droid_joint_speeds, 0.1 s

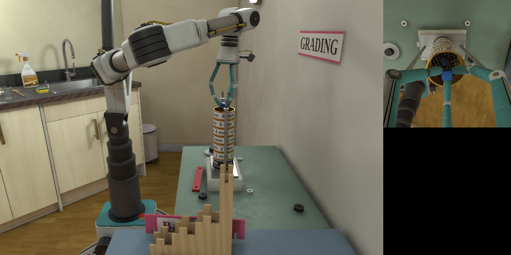R joints 121 58 -101 97 -75 106 -19, 482 -291 310, -8 -7 -99, -53 -84 10, 17, tips 0 -16 199, 13 8 199, -12 7 198. Torso joints 302. Base. Camera 356 -1303 569, 0 95 -33, 100 -1 -2

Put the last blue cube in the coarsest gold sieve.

[0.05, 0.02, -0.20, 0.07, 0.00, -0.17, 0.00, 0.98, 0.000, 0.000, 0.000, 0.000, 0.000, 0.000, 0.000, 0.000, 0.000, -0.005, 0.000, 0.000, 0.00]
